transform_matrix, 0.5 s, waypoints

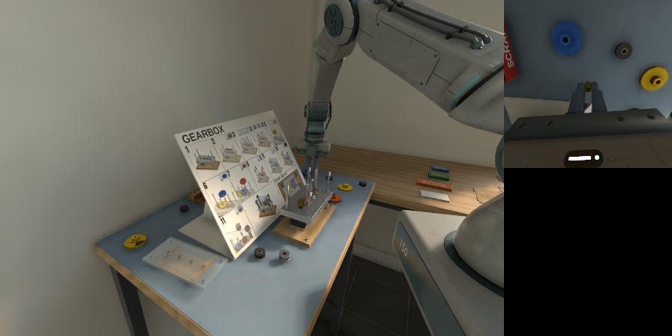R 336 -507 891, 1 0 -100, -98 18 -1, 11. Base. Camera 345 320 1231, 24 -90 -37, -97 -25 -1
matrix: -0.180 -0.984 0.006 0.336 -0.984 0.180 0.002 -0.507 -0.003 -0.005 -1.000 0.891; gripper: 0.011
base: 0.000 0.000 0.000

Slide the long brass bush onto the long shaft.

matrix: -0.308 -0.952 -0.001 0.326 -0.952 0.308 0.006 -0.359 -0.005 0.003 -1.000 1.014; gripper: 0.000
